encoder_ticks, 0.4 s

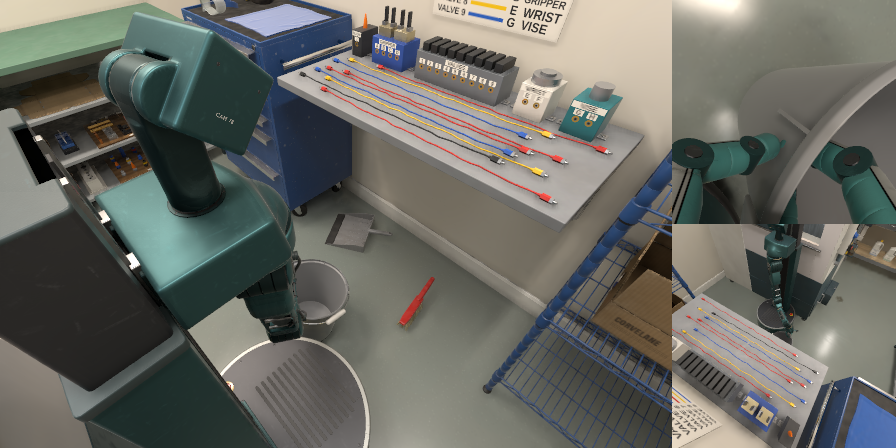R joints -58 6 63 35 -65 58, 241 329 255, 28 20 -94, 91 -36 20, 0, tips 0 -12 149, 5 3 151, -5 3 152. Torso joints 312. Base. Camera -52 -350 1391, 46 52 -72, 73 -68 -3
1386,2118,2766,2442,1308,2713,0,0,-12,149,5,3,151,-5,3,152,312,0,0,2048

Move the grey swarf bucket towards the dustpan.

1288,2155,2756,2437,1277,2718,33,0,9,135,-28,-16,119,28,-17,118,312,0,0,2048
